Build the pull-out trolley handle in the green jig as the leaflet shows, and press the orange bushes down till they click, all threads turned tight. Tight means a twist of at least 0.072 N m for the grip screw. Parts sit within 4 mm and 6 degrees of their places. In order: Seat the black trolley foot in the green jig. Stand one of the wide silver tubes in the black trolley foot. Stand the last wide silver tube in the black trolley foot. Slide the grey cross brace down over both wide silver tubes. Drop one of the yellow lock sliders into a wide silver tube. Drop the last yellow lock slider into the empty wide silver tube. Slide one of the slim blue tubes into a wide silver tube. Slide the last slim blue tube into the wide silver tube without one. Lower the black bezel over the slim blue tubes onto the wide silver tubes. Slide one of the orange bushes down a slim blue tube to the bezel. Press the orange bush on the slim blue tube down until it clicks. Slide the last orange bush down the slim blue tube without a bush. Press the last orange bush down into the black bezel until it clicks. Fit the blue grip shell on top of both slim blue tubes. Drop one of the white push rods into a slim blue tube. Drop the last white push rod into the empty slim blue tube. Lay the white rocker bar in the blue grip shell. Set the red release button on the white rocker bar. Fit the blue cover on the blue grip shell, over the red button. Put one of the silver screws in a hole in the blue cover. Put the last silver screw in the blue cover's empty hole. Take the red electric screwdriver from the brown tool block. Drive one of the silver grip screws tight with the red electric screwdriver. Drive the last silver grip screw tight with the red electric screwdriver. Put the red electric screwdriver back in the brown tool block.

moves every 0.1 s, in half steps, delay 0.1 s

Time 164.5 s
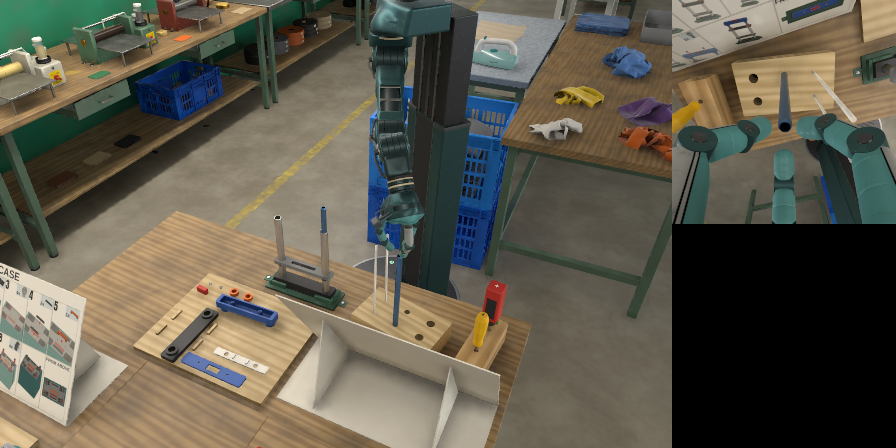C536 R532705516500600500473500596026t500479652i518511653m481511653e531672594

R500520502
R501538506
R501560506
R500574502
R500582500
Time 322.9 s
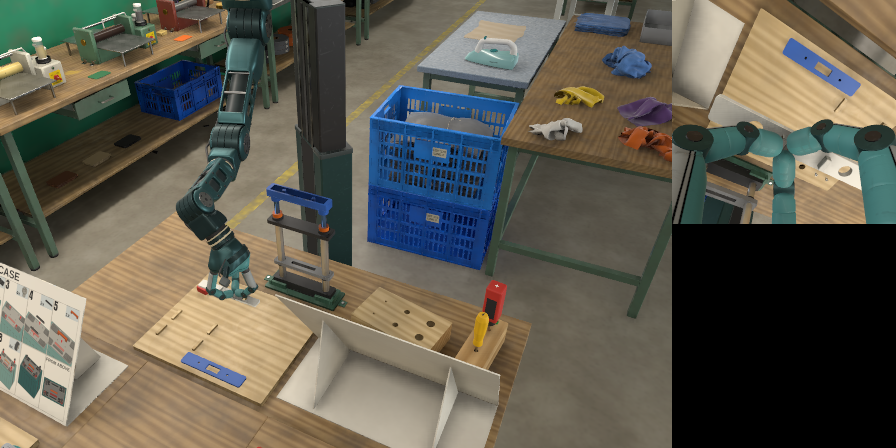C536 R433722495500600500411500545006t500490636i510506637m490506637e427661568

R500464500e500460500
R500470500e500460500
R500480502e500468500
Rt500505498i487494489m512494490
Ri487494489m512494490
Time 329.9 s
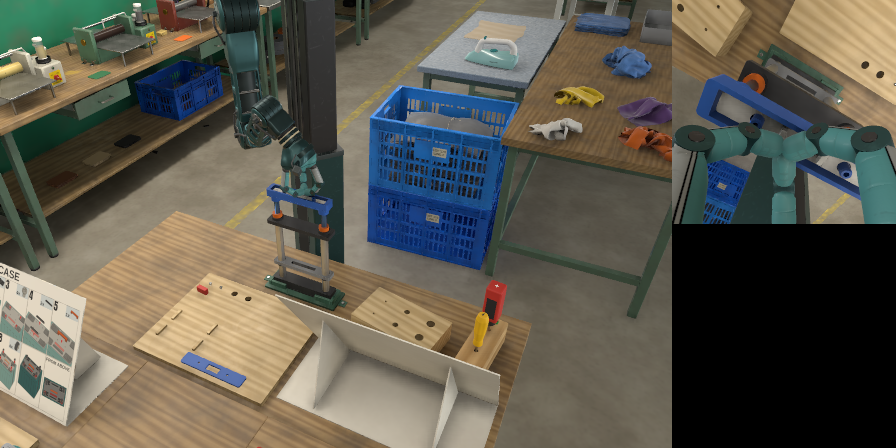C536 R473699565510599495412511547000t500491636i507504633m494504634e432682626

Rt500504501i498499503m502499503
hold
Rt500502499i499499501m501499500
Rt500505496i496498497m505497497
R500498500m504498497
R500492500
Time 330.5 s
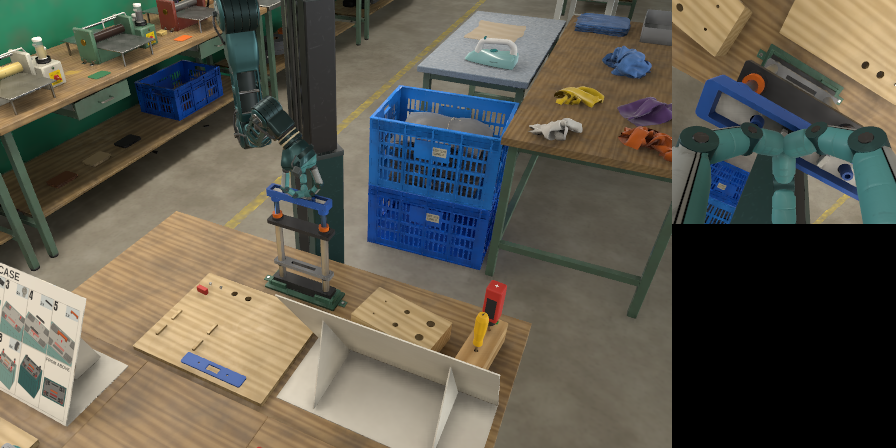C536 R473699565510599495412511547000t500492639i507504637m493504637e432682626

Rm504498497
hold
hold
R498480498t500504497i497498498m503498498
R489462495t500498498i502501499m498501499
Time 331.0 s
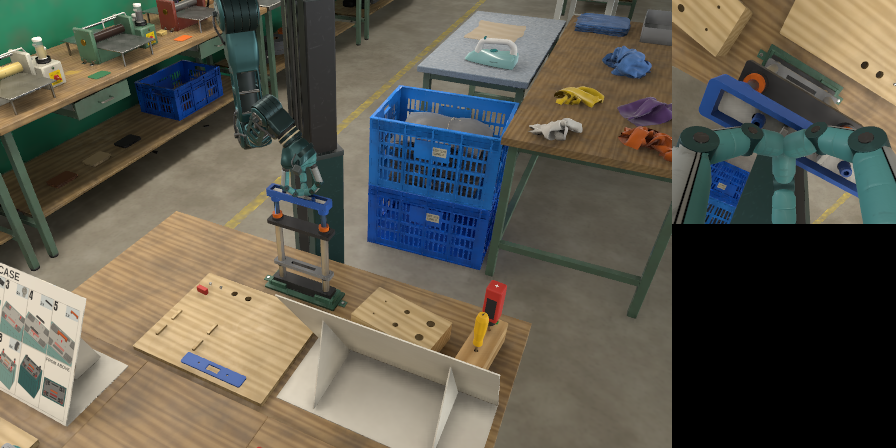C536 R473698565510599495412511547000t500492638i507504637m493504637e432682625

R461464479500504502500t500489499i510506500m490506500
R429484463502512502500t500484499i514508500m486508500
R408514457502514502500
R400538462502514502500t500494499
R402554472501512504500
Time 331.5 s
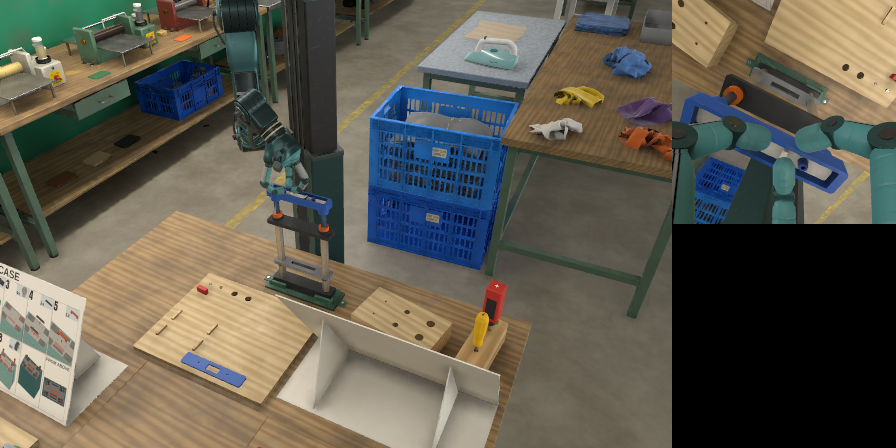C536 R460694559509599495415510552026t500478637i518511636m482511637e432682619

R406562478501510504500
R409568486501506504500
R412574491501504504500
R415576497501502506500
R417580501
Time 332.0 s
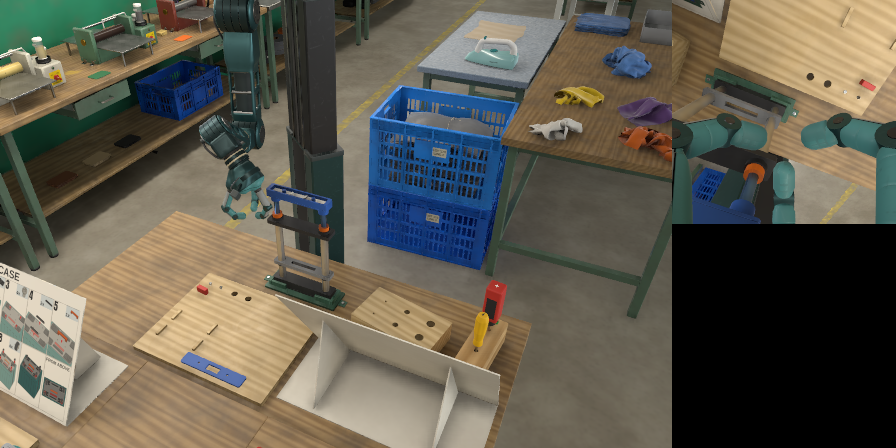C536 R436710554507600496419508558031t500476636i521512636m479512637e429682624

R420582504502500504500
R423584510502500504500
R425586514501500506500
R430588517501498506500
R432590519
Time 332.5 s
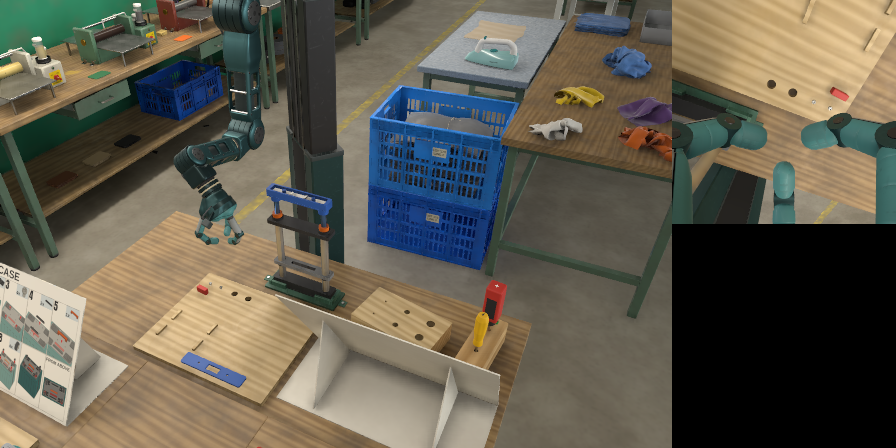C536 R415731555504600498419505559031t500476636i521512636m479512637e428682625

R436592520502498504500
R440594522502498504500
R447594523501496504500
R456588520
R466578517501496504500
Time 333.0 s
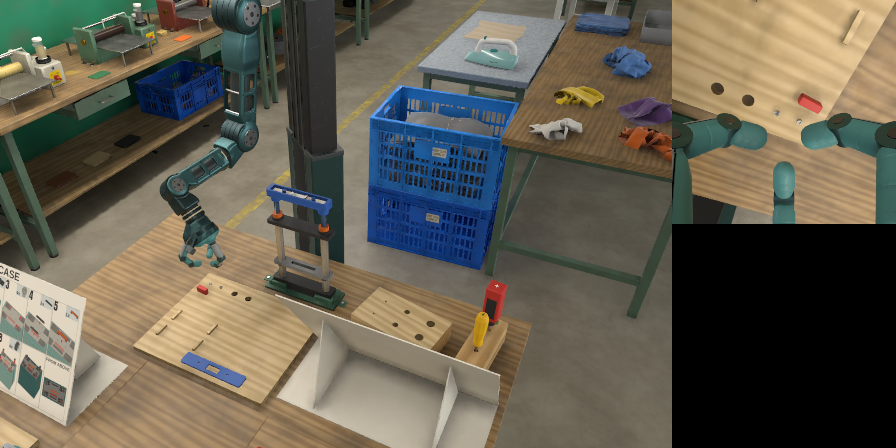C536 R399756561502600499418502557031t500476636i521512636m479512637e423682621

R479558511
R489538506500496502500
R494524503
R498516502
R500508502
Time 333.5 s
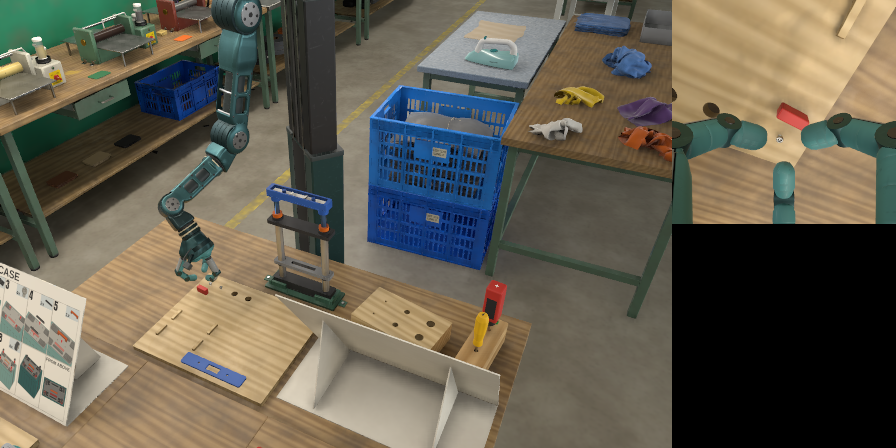C536 R393770563500600500416500554031t500476636i521512636m479512637e417680616

R500502500
hold
hold
R498514498
R498530496
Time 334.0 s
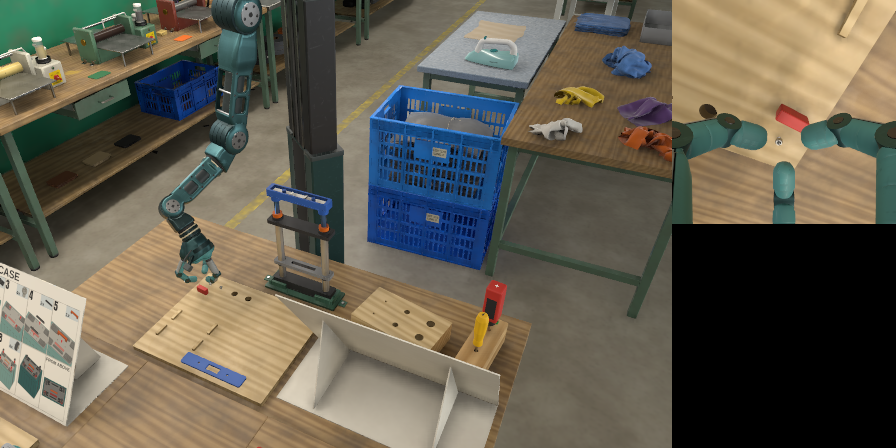C536 R393771563500600500416500555031t500476636i521512636m479512637e417680616

R498544496
R499548496500498500500
R500538498
R498524500
R500516502
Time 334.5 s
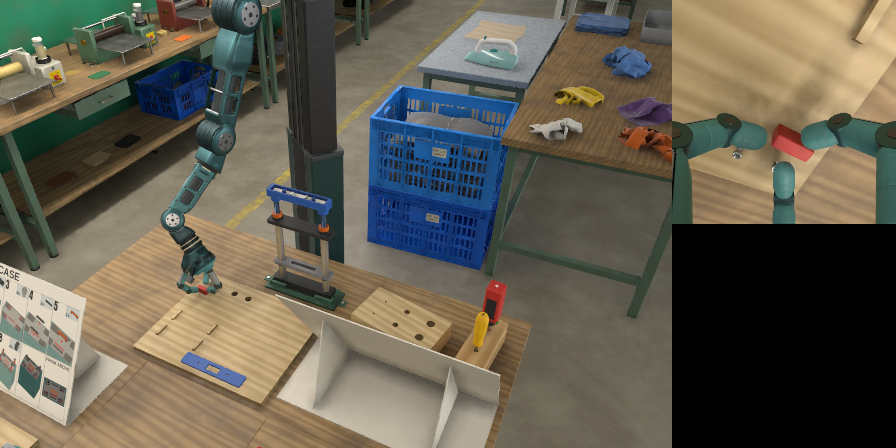C536 R393781562500600500416500554031t500476636i521512636m479512637e409676607

R500512502
hold
hold
hold
hold
hold
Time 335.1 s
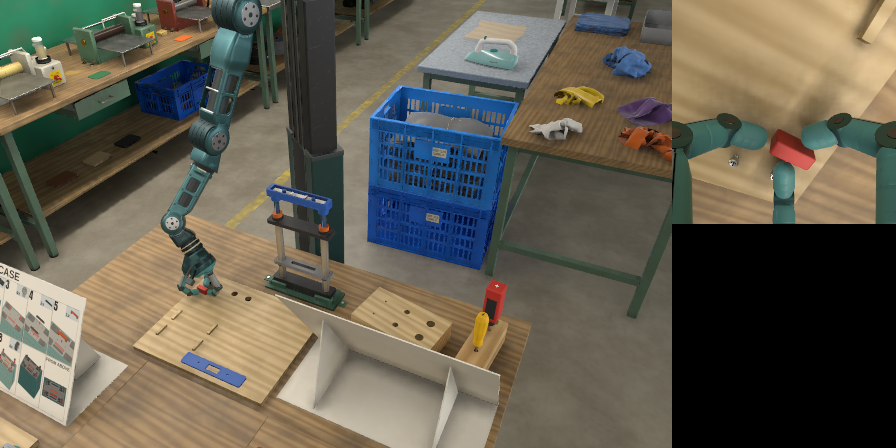C536 R393783563500600500416500554031t500476636i521512636m479512637e406674603

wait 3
Rt500506500i496498500m505497499
hold
R500500502i496498500m505497500
Rt500503500i496497500m504498500
Rt500503500i496498500m504498500
Rt500503500i496497500m504497500
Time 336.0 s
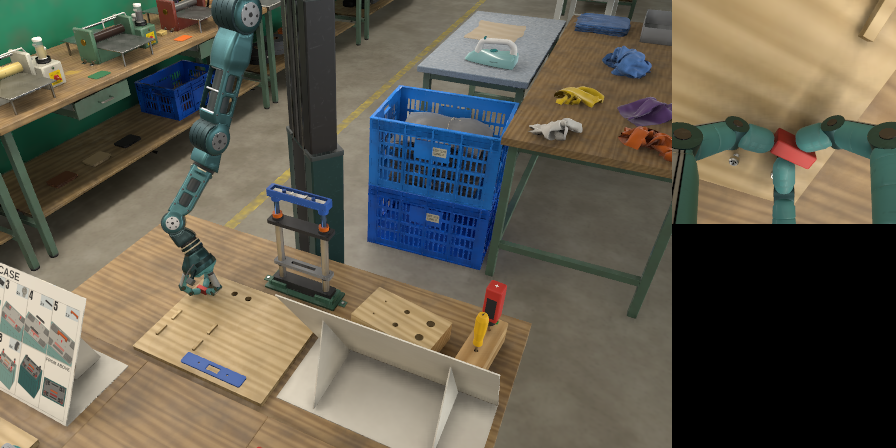C536 R393783563500600500416500554020t500482636i516509637m485509637e406674604

Rt500504500i495497500m504497500
Rt500500499i498499498m502499498
Rt500501498i496498496m504498496
hold
R500500498t500501499
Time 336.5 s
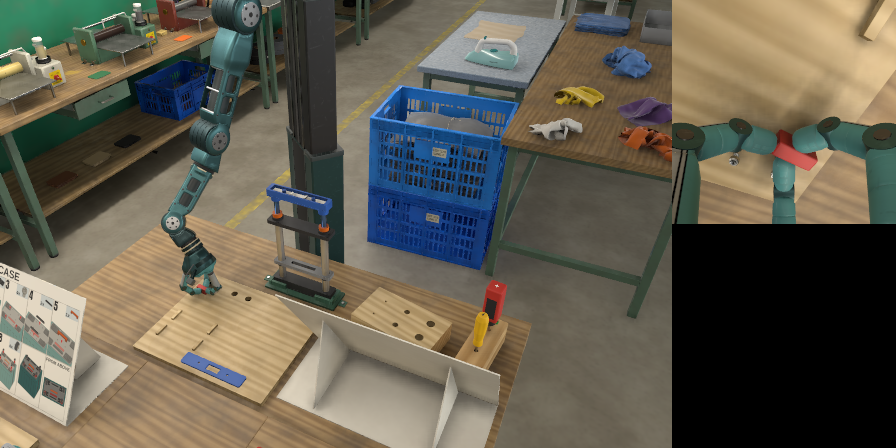C536 R393783563500600500416500554015t500485636i515508637m486508637e406674604

hold
hold
hold
R500494500
R500484500
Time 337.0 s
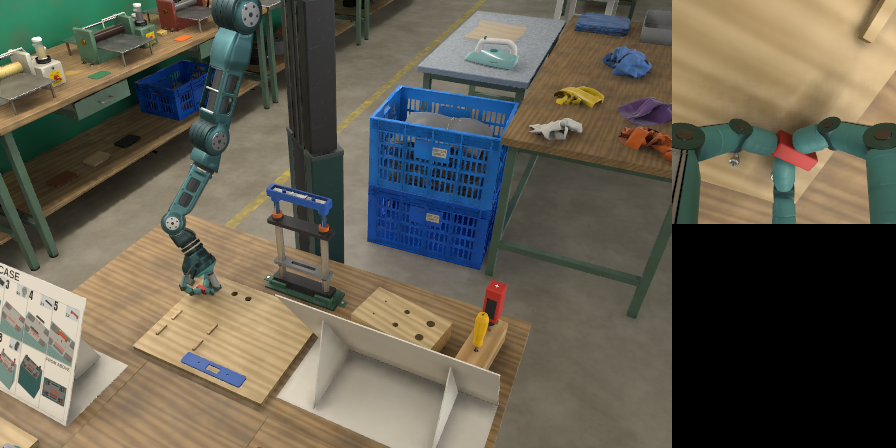C536 R393783563500600500416500554015t500485635i515508637m486508637e406674603

R502464500500502500500
R506444499500504502500t500500501
R516422496500506502500
R525408493500506500500
R533400490500506500500t500500499
